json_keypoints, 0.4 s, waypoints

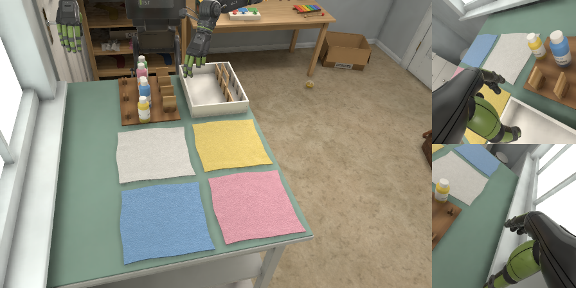R 500 -298 1062, 0 0 -100, 100 0 0, 96, tips 15 -12 123, 21 106 124, 4 106 125, -13 107 122, -28 104 102. L 580 114 980, 0 0 -100, -85 53 0, 76, tips 15 -5 124, 24 -104 125, 6 -88 125, -10 -40 66, -22 -39 59. Base. Camera 1691 -54 1682, -69 18 -70, 18 98 7
{"right": {"points": [500.3, -297.9, 1182.2, 442.1, -297.8, 1062.3, 558.1, -297.7, 1062.0], "thumb": [14.9, -12.1, 123.1], "index": [21.1, 105.6, 124.2], "middle": [3.9, 106.3, 125.3], "ring": [-12.6, 106.7, 121.6], "little": [-28.2, 104.4, 102.2]}, "left": {"points": [579.6, 113.2, 1100.4, 539.3, 139.0, 980.3, 620.7, 88.4, 980.4], "thumb": [15.0, -5.1, 124.5], "index": [24.0, -103.6, 124.9], "middle": [5.9, -88.1, 125.5], "ring": [-9.9, -40.3, 66.4], "little": [-21.5, -38.6, 59.2]}, "base": [0.0, 0.0, 0.000]}

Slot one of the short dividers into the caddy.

{"right": {"points": [500.3, -298.1, 1181.7, 441.9, -298.0, 1062.0, 557.9, -297.9, 1061.5], "thumb": [14.9, -12.0, 123.1]}, "left": {"points": [602.0, 66.1, 1092.3, 568.6, 75.5, 972.1, 637.1, 56.3, 972.6], "thumb": [15.1, -18.9, 124.6], "index": [23.5, -88.2, 125.1], "middle": [5.9, -74.7, 125.1], "ring": [-10.0, -40.3, 65.3], "little": [-21.2, -38.6, 59.0]}}
